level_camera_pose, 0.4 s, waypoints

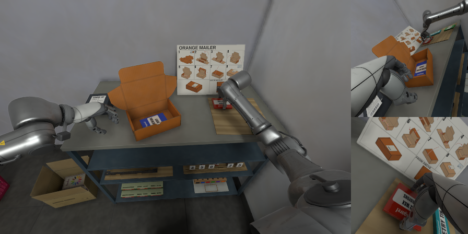R 275 542 695, 0 100 0, 3 0 100, 57, tips 10 0 134, 17 101 136, 7 47 75, -11 44 67. L -261 425 394, 15 97 21, -56 26 -78, 40, tips 14 -23 134, 25 -79 135, 6 -79 136, -12 -79 131. Base. Head -19 44. Camera 1408, 0 69 72, 100 0 0
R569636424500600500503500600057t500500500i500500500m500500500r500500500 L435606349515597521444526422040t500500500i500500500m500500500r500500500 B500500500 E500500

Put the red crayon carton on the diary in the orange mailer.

R564620422500600500503500600043t500518501i501482501m500500495r500501495 L435606348515597521443526422040t500499500i500501500m500499500r500501500 E501500
